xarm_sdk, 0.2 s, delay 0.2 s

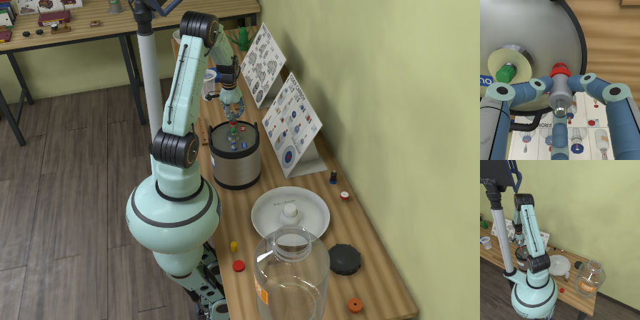R 238 393 270, 0 0 -100, 50 87 0, 19, tips 0 -17 146, 15 9 146, -16 9 146. Base. Camera 15 -1169 1460, 11 73 -67, 98 -21 -6
arm.set_servo_cartesian([237.8, 392.6, 269.8, 179.8, 0.0, 150.2])
arm.set_gripper_position(115)
arm.move_thumb(0.0, -16.8, 145.6)
arm.move_index(15.3, 8.8, 146.0)
arm.move_middle(-16.0, 9.2, 145.9)
base.move(0.0, 0.0, 0.0)

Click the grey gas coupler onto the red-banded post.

arm.set_servo_cartesian([238.6, 392.2, 269.0, 179.7, 0.0, 150.2])
arm.set_gripper_position(172)
arm.move_thumb(0.0, -23.1, 146.2)
arm.move_index(20.3, 11.3, 146.5)
arm.move_middle(-21.0, 11.7, 146.5)
base.move(0.0, -0.1, 0.0)
